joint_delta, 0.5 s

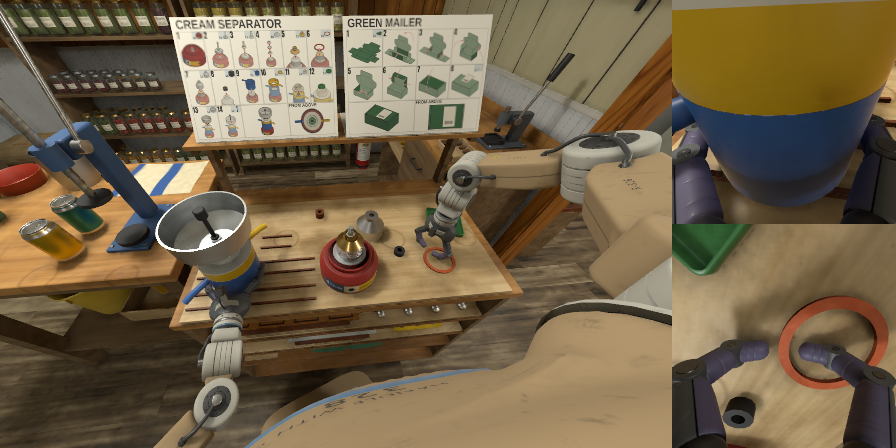R joints 83 60 -113 81 -60 1 -78, 364 -484 11, 0 0 -100, -99 -17 0, 25, tips 0 -21 130, 0 20 131. L joints 12 7 -58 78 44 -11 109, 506 90 52, 97 -16 -18, -16 -99 0, 126, tips 0 73 146, 0 -72 146. Torso joints 536. Base. Head -24 47. Camera 91 -35 605, 62 -28 -73, -41 -91 0

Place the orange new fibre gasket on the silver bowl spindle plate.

R499500500500501500500484t500507500i500491500 L500500500501501500499487t500451504i500566499 B500500500
